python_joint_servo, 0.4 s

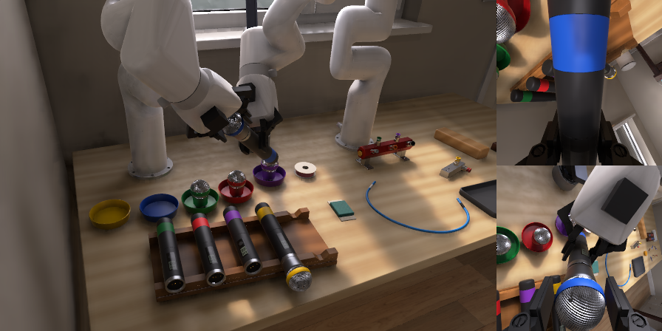R joints -70 -25 62 128 49 107 156, 353 -175 258, -43 60 -68, 12 78 61, 57. L joints 7 -3 63 137 -74 36 -93, 305 -109 184, 71 -22 -67, 55 77 33, 34. Camera 1023 -362 585, -81 27 -52, 30 95 4
right.servo_j([-1.222, -0.440, 1.076, 2.233, 0.860, 1.866, 2.716])
right.gripper.move(0.057)
left.servo_j([0.130, -0.045, 1.101, 2.386, -1.284, 0.634, -1.619])
left.gripper.move(0.034)

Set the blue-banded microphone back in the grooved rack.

right.servo_j([-1.129, -0.378, 1.013, 2.241, 0.828, 1.817, 2.268])
right.gripper.move(0.016)
left.servo_j([0.131, -0.048, 1.100, 2.387, -1.282, 0.632, -1.620])
left.gripper.move(0.000)
